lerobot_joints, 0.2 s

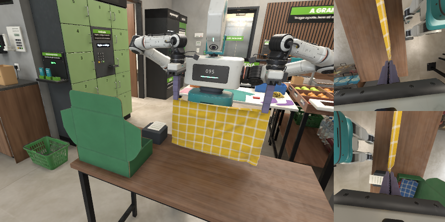R joints 123 31 -97 105 120 -93 161, 389 -104 299, 0 0 -100, 100 2 0, 2. L joints 130 61 -105 112 115 -102 141, 381 290 300, 0 0 -100, -100 -1 0, 3. Torso joints 401. Base. Camera 1186 205 558, -85 -38 -36, -42 91 2
{"right_j1.pos": 122.8, "right_j2.pos": 31.3, "right_j3.pos": -97.1, "right_j4.pos": 104.8, "right_j5.pos": 119.6, "right_j6.pos": -92.7, "right_j7.pos": 161.4, "right_grip.pos": 2, "left_j1.pos": 129.6, "left_j2.pos": 61.2, "left_j3.pos": -104.6, "left_j4.pos": 111.6, "left_j5.pos": 114.8, "left_j6.pos": -101.9, "left_j7.pos": 141.2, "left_grip.pos": 2, "t1.pos": 401.1, "forward.pos": 0.0, "left.pos": 0.0, "turn_left.pos": 0.0}

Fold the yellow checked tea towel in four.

{"right_j1.pos": 121.9, "right_j2.pos": 31.3, "right_j3.pos": -97.6, "right_j4.pos": 105.0, "right_j5.pos": 118.5, "right_j6.pos": -92.1, "right_j7.pos": 161.3, "right_grip.pos": 1, "left_j1.pos": 128.5, "left_j2.pos": 61.2, "left_j3.pos": -105.0, "left_j4.pos": 111.8, "left_j5.pos": 113.8, "left_j6.pos": -101.0, "left_j7.pos": 141.0, "left_grip.pos": 4, "t1.pos": 401.1, "forward.pos": -0.2, "left.pos": 0.0, "turn_left.pos": 0.0}
